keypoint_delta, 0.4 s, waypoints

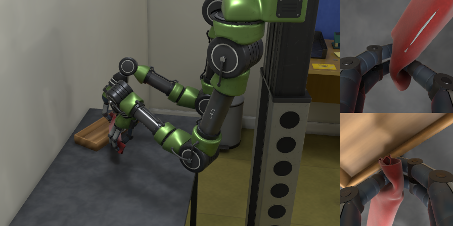R -221 936 1676, 0 100 -1, 88 0 47, 0, tips 0 -9 146, 12 5 147, -12 5 146. L -189 935 1481, -33 94 -2, 74 28 61, 0, tips 0 9 146, 12 -8 147, -12 -7 148. Base. Camera 1025, 0 47 88, 100 0 0

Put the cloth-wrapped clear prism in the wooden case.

R506500612498501509502501493t500525486i500480489m500483491 L411507616471489515467483527t500476487i500519491m500520490
